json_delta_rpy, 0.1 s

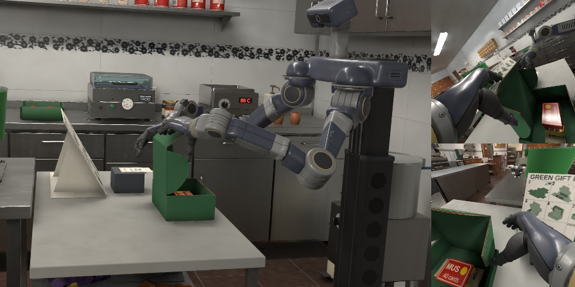R 630 -138 168, 11 61 -78, 99 -4 10, 90, tips 15 -6 125, 21 99 126, 4 99 126, -13 100 122, -28 100 105. L 597 97 240, 16 -59 -79, -42 68 -60, 96, tips 15 12 123, 20 -102 125, 4 -106 126, -12 -107 121, -27 -101 104. Base. Camera 983 1915 544, -26 -95 -16, -96 26 5

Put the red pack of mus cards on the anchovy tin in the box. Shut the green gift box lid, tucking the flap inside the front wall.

{"right": {"position": {"x": 0.3, "y": 3.3, "z": 0.0}}, "left": {"position": {"x": -1.2, "y": -2.0, "z": -5.3}, "rotation": {"roll": -2.7, "pitch": -1.7, "yaw": -0.2}}}
